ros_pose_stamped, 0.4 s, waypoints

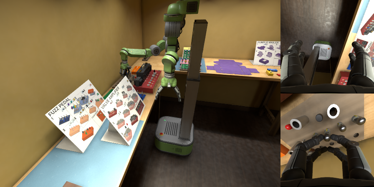R 566 75 91, 12 -5 -99, 39 92 0, 15, tips 19 -15 146, 18 16 146, -18 7 143, -18 -7 143. L 45 574 203, 0 0 -100, 99 12 0, 126, tips 18 74 147, 18 -74 147, -18 -74 147, -18 74 147. Base. Camera -44 1382 722, 28 -81 -51, -95 -30 -4
right_pose: {position: {x: 0.5661, y: 0.0747, z: 0.0910}, orientation: {x: 0.197, y: 0.978, z: -0.013, w: 0.064}}
right_gripper: {position: 0.0154}
right_thumb: {thumb_x: 0.0188, thumb_y: -0.0153, thumb_z: 0.1465}
right_index: {index_x: 0.0184, index_y: 0.0161, index_z: 0.1461}
right_middle: {middle_x: -0.0184, middle_y: 0.0065, middle_z: 0.1426}
right_ring: {ring_x: -0.0184, ring_y: -0.0067, ring_z: 0.1425}
left_pose: {position: {x: 0.0452, y: 0.5740, z: 0.2033}, orientation: {x: 0.665, y: 0.747, z: 0.001, w: 0.000}}
left_gripper: {position: 0.1261}
left_thumb: {thumb_x: 0.0184, thumb_y: 0.0740, thumb_z: 0.1466}
left_index: {index_x: 0.0184, index_y: -0.0741, index_z: 0.1465}
left_middle: {middle_x: -0.0184, middle_y: -0.0741, middle_z: 0.1465}
left_ring: {ring_x: -0.0184, ring_y: 0.0741, ring_z: 0.1465}
base: {forward: 0.0000, left: 0.0000, turn_left: 0.000}

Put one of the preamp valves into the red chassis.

right_pose: {position: {x: 0.4536, y: 0.1416, z: 0.1903}, orientation: {x: 0.189, y: 0.981, z: -0.012, w: 0.052}}
right_gripper: {position: 0.0007}
right_thumb: {thumb_x: 0.0189, thumb_y: -0.0066, thumb_z: 0.1427}
right_index: {index_x: 0.0184, index_y: 0.0032, index_z: 0.1411}
right_middle: {middle_x: -0.0184, middle_y: 0.0042, middle_z: 0.1416}
right_ring: {ring_x: -0.0184, ring_y: -0.0038, ring_z: 0.1413}
left_pose: {position: {x: 0.0446, y: 0.5740, z: 0.2034}, orientation: {x: 0.665, y: 0.747, z: 0.001, w: 0.000}}
